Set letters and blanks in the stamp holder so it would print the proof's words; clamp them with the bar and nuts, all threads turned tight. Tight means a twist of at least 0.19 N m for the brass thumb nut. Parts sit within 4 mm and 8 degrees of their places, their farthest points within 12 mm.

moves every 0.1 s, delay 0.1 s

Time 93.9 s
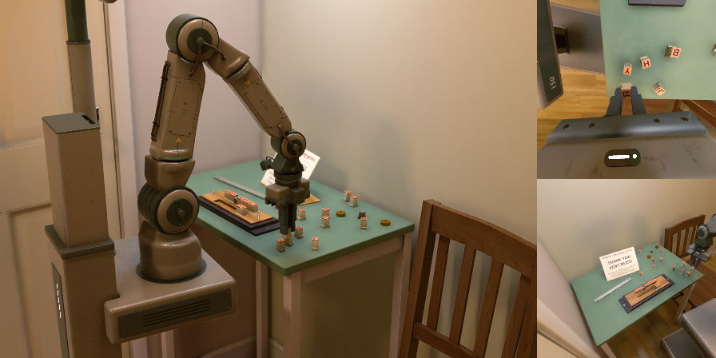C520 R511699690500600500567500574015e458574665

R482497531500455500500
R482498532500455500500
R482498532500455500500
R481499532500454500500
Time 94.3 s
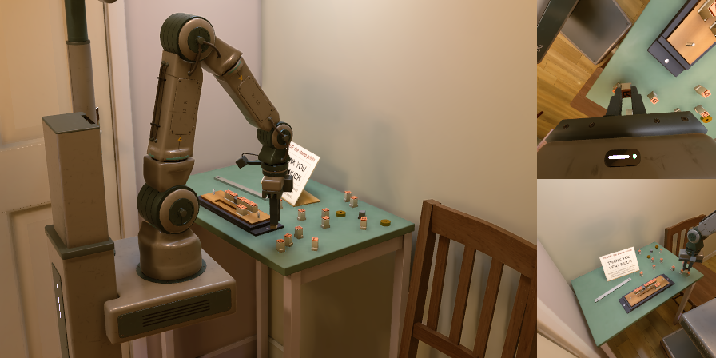C520 R503698703500600500508500600015e456573667

R481499531500454501500
R482499532500454501500
R482500532501455500500
R481501532501455500500
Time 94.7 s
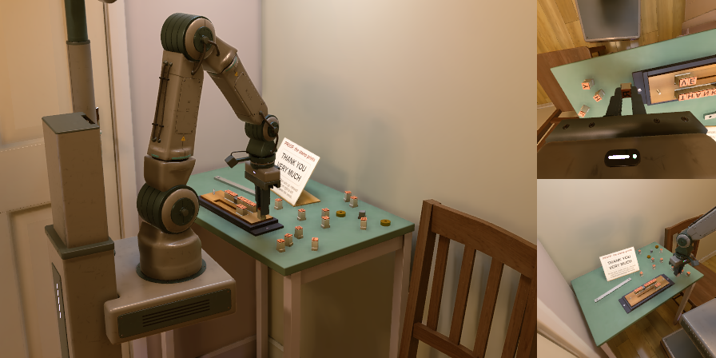C520 R495697717500600499443501582015e456574671

R482500532500454500500
R482500531500454500500
R482500531500455500500
R482500532500455500500
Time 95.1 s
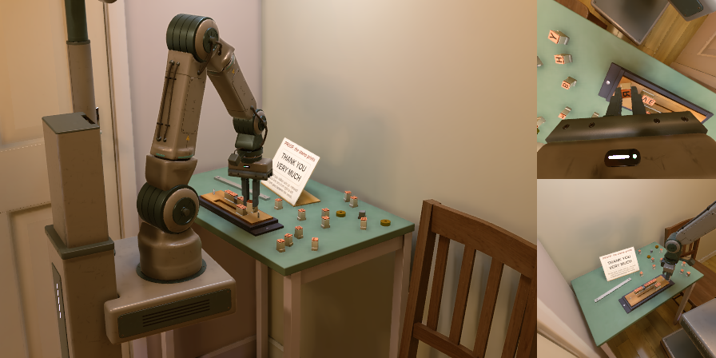C520 R486697733500600500402500519015e459576677

R482501531500456501500
R483501529500459501500e513507514
R486501524500466500500e512506512
R490501518500475500500
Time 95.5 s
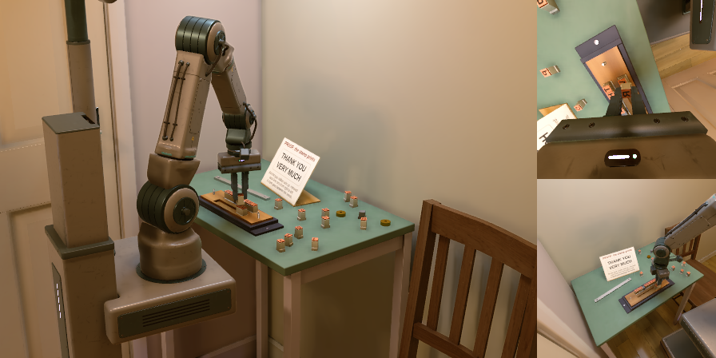C520 R479698744500600500407500463015e462578682

R494501510500484500500
hold
R500500500501499500500
hold
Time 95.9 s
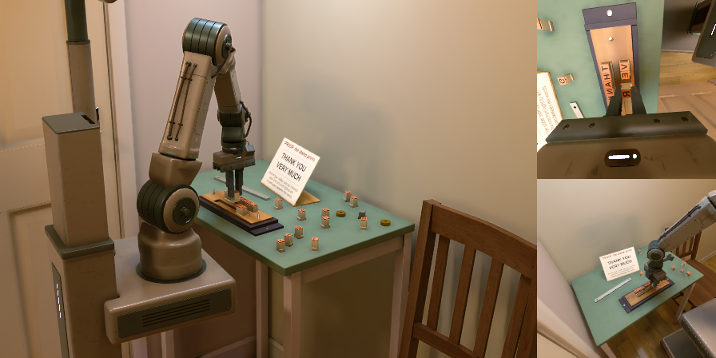C520 R476698749500600500420500440015e465579685

hold
R500505499500500500500
R501511499500499500500
R501514500
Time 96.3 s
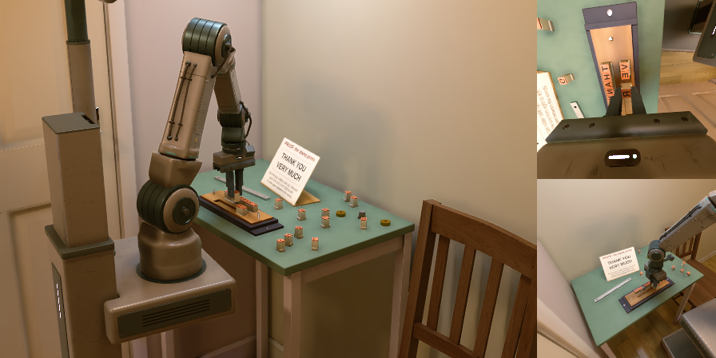C520 R476699749500600500420500440015e465579686

R501514500
R500512499
R500509499
R500507499
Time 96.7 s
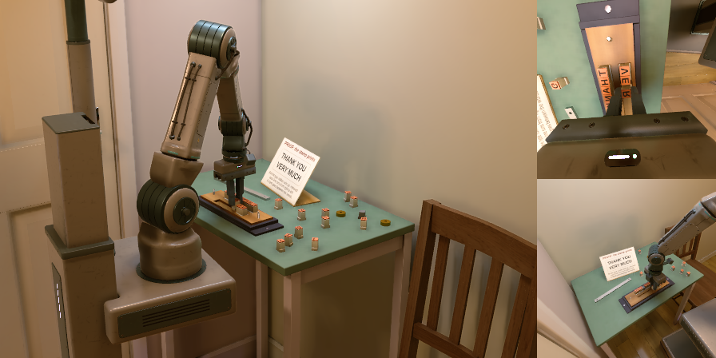C520 R476705749500600500420500440015e468581689

R501505499
R501503498
R501501498
hold
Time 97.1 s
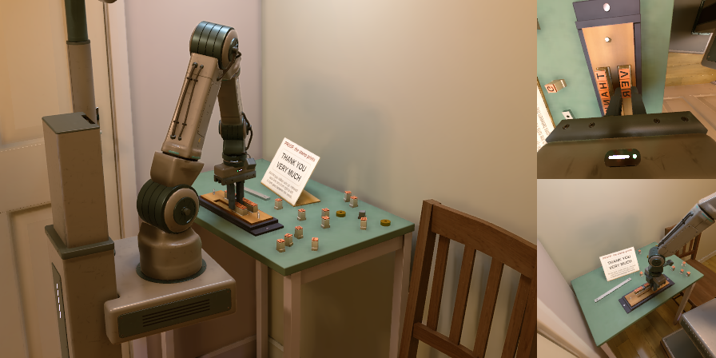C520 R477707749500600500420500440015e468582690

hold
hold
R500500500500500500513
hold
hold
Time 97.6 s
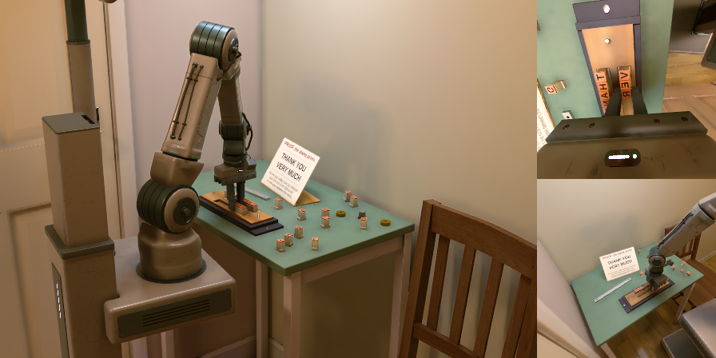C520 R477707748500600500420500440028e469582690

hold
R500494500
R500485500
R502482495500503500500
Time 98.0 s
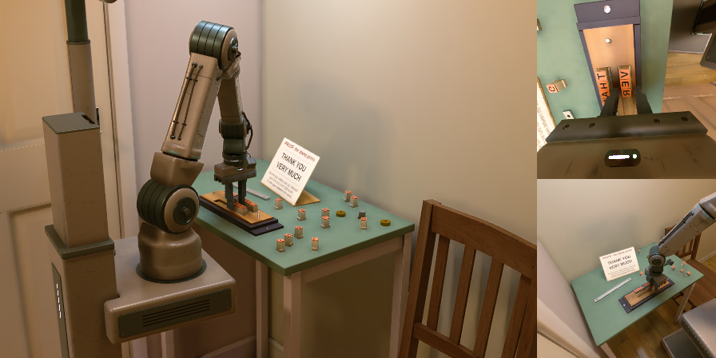C520 R477704748500600500420500440028e467581688

R506488489500510500500
R512494480500519500500
R518497470500529500500
R522497462500536500500
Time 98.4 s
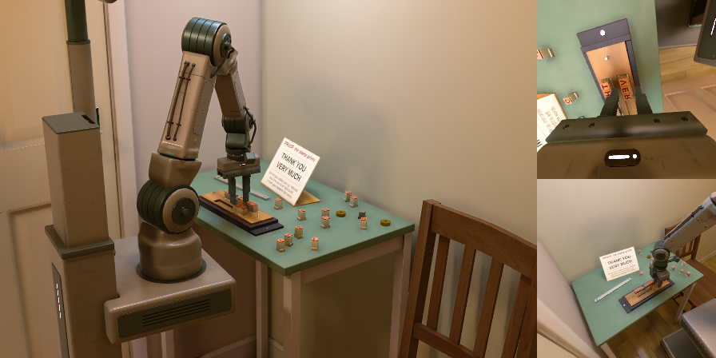C520 R481701742500600500410500457028e465579684

R525498457500540500500
R526499456500543500500
R527499455500543500500
R527500455500543500500
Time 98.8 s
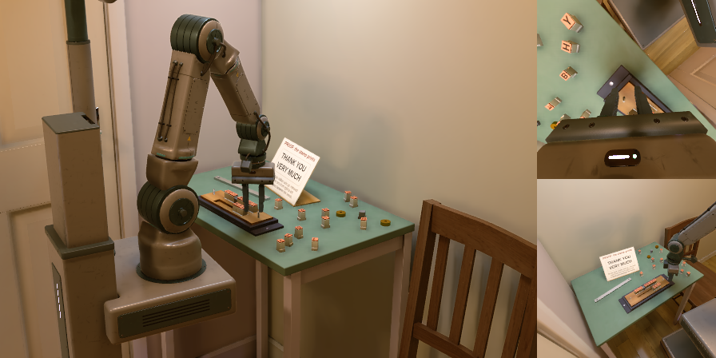C520 R492700724500600500401500517028e460575675

R526501456500543500500
R525503457500541500500
R524504460499538500500
R520505467499532500500
